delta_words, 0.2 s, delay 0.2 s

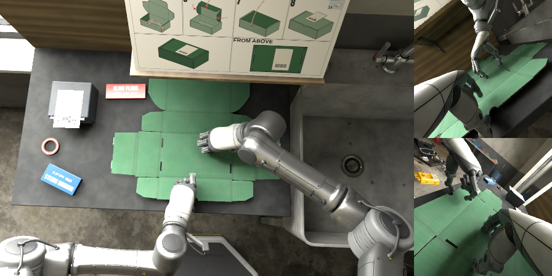R 48 1061 185, 1 100 0, -100 1 1, 68, tips 12 9 134, 24 92 135, 7 93 135, -11 94 131. L -44 1058 57, 4 97 25, -15 25 -96, 27, tips 14 -19 123, 17 -77 123, 6 -47 80, -11 -43 72. Base. Camera 1079, 1 98 20, 100 -1 0

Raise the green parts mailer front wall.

R down 8 near 2 tipaway 0 open 1t500500500i501502501m500501500r500500500 L up 18 away 19 tipaway 0 close 14t504479496i499499500m500500500r500500500
